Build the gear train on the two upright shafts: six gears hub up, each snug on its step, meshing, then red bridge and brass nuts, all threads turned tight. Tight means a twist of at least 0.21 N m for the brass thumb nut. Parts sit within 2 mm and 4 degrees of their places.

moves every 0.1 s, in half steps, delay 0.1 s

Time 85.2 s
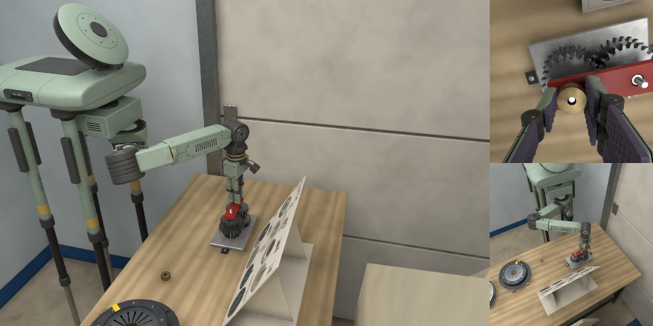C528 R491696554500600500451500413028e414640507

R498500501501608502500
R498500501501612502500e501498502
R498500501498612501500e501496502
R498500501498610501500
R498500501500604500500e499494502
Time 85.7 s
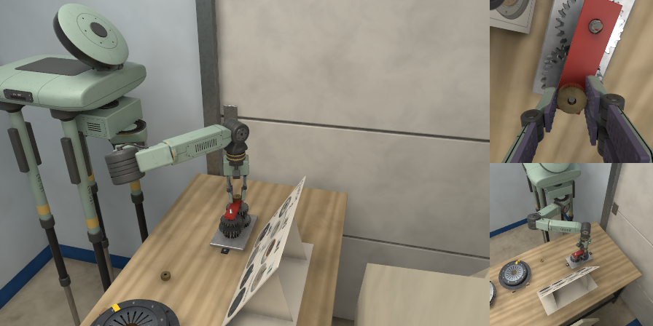C528 R491697554500600500400500508029e413639507

R500500500500570500500e503514495
R498500501501534502500
hold
R498500501
hold
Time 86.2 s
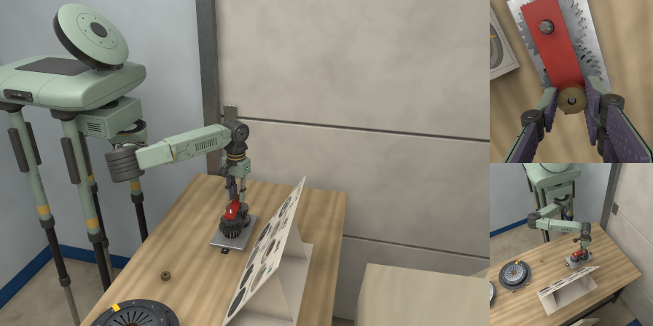C528 R491697554500600499419500558028e413638507

hold
R498500501500466500512
R498500501500432500500
R500500500502418501500
R500500500502418501500
R500500500500420500500e510534491
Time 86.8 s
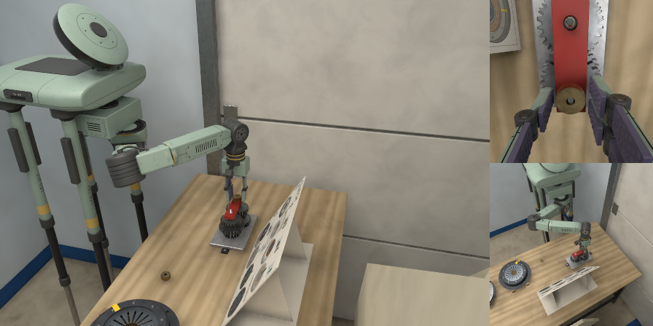C528 R490696554500600500402500521040e414642506

R500500500500424500477
R501500502500448500500
R500502500
R496500499500524500500
R491500498500558500500
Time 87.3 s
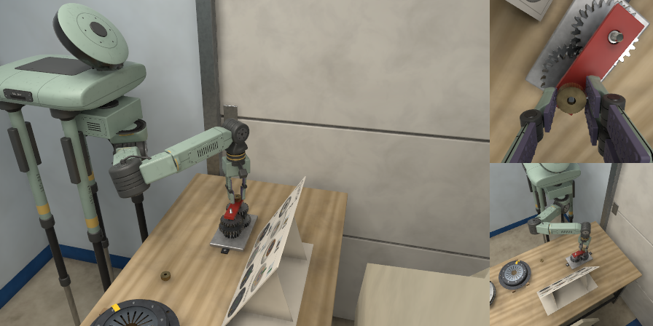C528 R490697554500600500405500468029e416648505

R492500500498568501500
R492500500499564502500
R492500502501558504500
R492500502501558504500e497484505
R492500502501558502500
